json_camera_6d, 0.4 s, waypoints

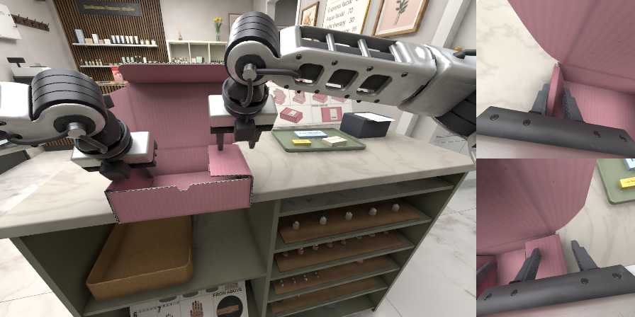R -4 -33 401, -10 46 88, 99 -7 15, 60. L -213 32 395, -10 45 89, 99 -8 15, 26. Base. Head -12 27. Camera 1121, 0 -89 -45
{"right": {"position": [-0.004, -0.033, 0.401], "rotation": [-0.132, -0.887, 0.443, 0.986, -0.071, 0.151], "gripper": 0.060}, "left": {"position": [-0.213, 0.032, 0.395], "rotation": [-0.137, -0.888, 0.439, 0.986, -0.078, 0.148], "gripper": 0.026}, "base": [0.000, 0.000, 0.000], "head": [-0.202, 0.468]}

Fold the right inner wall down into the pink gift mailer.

{"right": {"position": [-0.005, -0.011, 0.412], "rotation": [-0.138, -0.882, 0.450, 0.986, -0.078, 0.148], "gripper": 0.053}, "left": {"position": [-0.213, 0.033, 0.396], "rotation": [-0.133, -0.887, 0.443, 0.986, -0.074, 0.148], "gripper": 0.025}, "base": [0.000, 0.000, 0.000], "head": [-0.202, 0.468]}
